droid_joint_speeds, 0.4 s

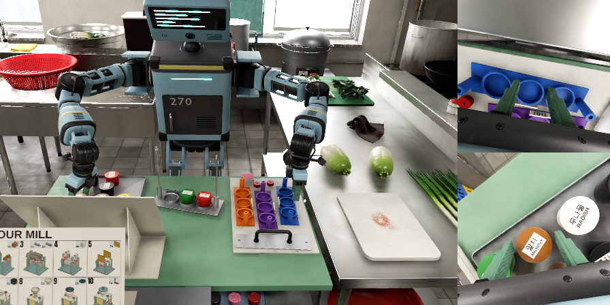R joints 115 40 -124 74 -87 78 -36, 546 -396 901, -11 -28 -95, -93 37 0, 69. L joints 106 55 -102 81 91 -76 113, 534 400 912, -1 0 -100, 100 -7 -1, 46. Torso joints 470. Base. Camera 1737 84 1733, -88 4 -47, 4 100 3

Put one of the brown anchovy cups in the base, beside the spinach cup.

[-0.04, -0.01, 0.00, -0.02, -0.01, -0.03, 0.00, 0.37, 0.00, 0.00, 0.00, 0.00, 0.00, 0.00, 0.00, 0.58, 0.000, 0.000, 0.000, 0.000]
